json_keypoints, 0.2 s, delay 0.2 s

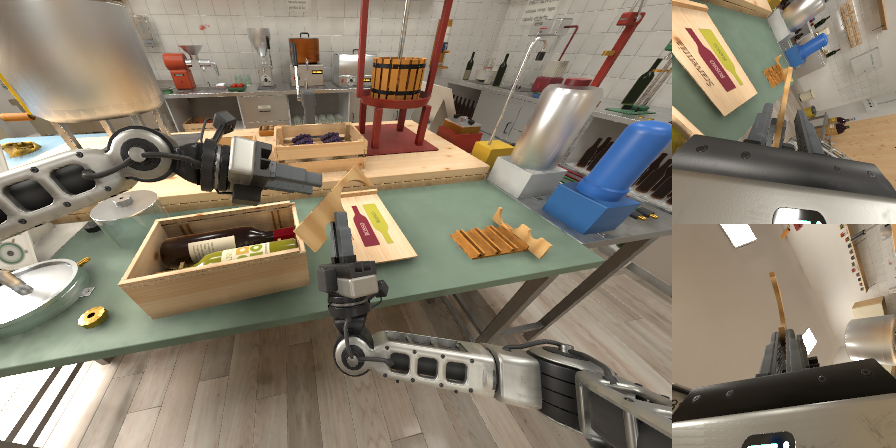R 428 1 214, 71 13 69, 57 46 -67, 7. L 453 49 269, 31 -88 -35, -57 -47 67, 32. Base. Camera 126 1 449, 78 1 -63, 1 -100 0
{"right": {"points": [342.8, -14.5, 130.8, 420.1, -5.4, 223.2, 435.7, 7.2, 204.8]}, "left": {"points": [416.4, 155.3, 310.8, 438.4, 37.1, 286.0, 468.2, 61.3, 251.2]}, "base": [0.0, 0.0, 0.000]}

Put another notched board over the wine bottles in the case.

{"right": {"points": [343.0, -14.8, 131.1, 422.4, -4.0, 221.0, 433.9, 5.4, 207.4]}, "left": {"points": [427.8, 118.1, 296.0, 449.8, -0.1, 271.2, 479.6, 24.1, 236.4]}, "base": [-0.1, 0.0, 0.000]}
